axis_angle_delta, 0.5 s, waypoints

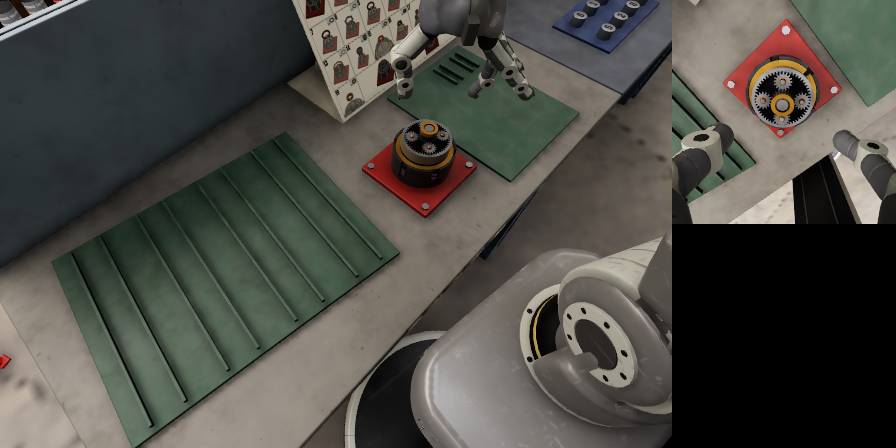R 454 -171 220, 0 0 -100, -60 -80 0, 90, tips 0 -58 176, 30 123 159, 0 55 178, -30 124 157. Base. Camera 137 269 670, 41 -29 -86, -60 -80 -2

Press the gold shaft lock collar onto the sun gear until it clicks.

done
